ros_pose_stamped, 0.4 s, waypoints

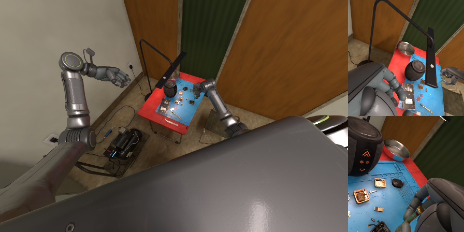R 661 -401 77, 0 1 -100, 98 -21 -1, 0, tips 21 43 128, 23 65 130, 8 54 74, -12 51 67, -26 50 60. L 662 51 341, -54 -60 -59, -84 38 38, 10, tips 21 -36 128, 21 -76 130, 7 -52 88, -12 -48 79, -25 -47 71. Camera 120 -24 804, 49 -17 -85, -33 -94 0
right_pose: {position: {x: 0.6610, y: -0.4013, z: 0.0767}, orientation: {x: -0.776, y: -0.630, z: -0.001, w: 0.005}}
right_gripper: {position: 0.0000}
right_thumb: {thumb_x: 0.0212, thumb_y: 0.0431, thumb_z: 0.1276}
right_index: {index_x: 0.0225, index_y: 0.0653, index_z: 0.1298}
right_middle: {middle_x: 0.0078, middle_y: 0.0536, middle_z: 0.0744}
right_ring: {ring_x: -0.0118, ring_y: 0.0511, ring_z: 0.0667}
right_little: {little_x: -0.0261, little_y: 0.0499, little_z: 0.0602}
left_pose: {position: {x: 0.6622, y: 0.0505, z: 0.3405}, orientation: {x: 0.552, y: -0.701, z: 0.077, w: 0.444}}
left_gripper: {position: 0.0102}
left_thumb: {thumb_x: 0.0208, thumb_y: -0.0360, thumb_z: 0.1277}
left_index: {index_x: 0.0207, index_y: -0.0763, index_z: 0.1295}
left_middle: {middle_x: 0.0073, middle_y: -0.0516, middle_z: 0.0878}
left_ring: {ring_x: -0.0117, ring_y: -0.0475, ring_z: 0.0785}
left_little: {little_x: -0.0252, little_y: -0.0469, little_z: 0.0711}

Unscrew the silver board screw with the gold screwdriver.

right_pose: {position: {x: 0.6603, y: -0.4034, z: 0.0765}, orientation: {x: -0.881, y: -0.472, z: 0.003, w: 0.003}}
right_gripper: {position: 0.0006}
right_thumb: {thumb_x: 0.0220, thumb_y: 0.0512, thumb_z: 0.1236}
right_index: {index_x: 0.0241, index_y: 0.0571, index_z: 0.1259}
right_middle: {middle_x: 0.0078, middle_y: 0.0529, middle_z: 0.0751}
right_ring: {ring_x: -0.0120, ring_y: 0.0513, ring_z: 0.0666}
right_little: {little_x: -0.0257, little_y: 0.0499, little_z: 0.0601}
left_pose: {position: {x: 0.6622, y: 0.0514, z: 0.3402}, orientation: {x: 0.554, y: -0.699, z: 0.079, w: 0.446}}
left_gripper: {position: 0.0109}
left_thumb: {thumb_x: 0.0207, thumb_y: -0.0359, thumb_z: 0.1277}
left_index: {index_x: 0.0210, index_y: -0.0761, index_z: 0.1290}
left_middle: {middle_x: 0.0069, middle_y: -0.0514, middle_z: 0.0871}
left_ring: {ring_x: -0.0119, ring_y: -0.0485, ring_z: 0.0776}
left_little: {little_x: -0.0249, little_y: -0.0470, little_z: 0.0711}
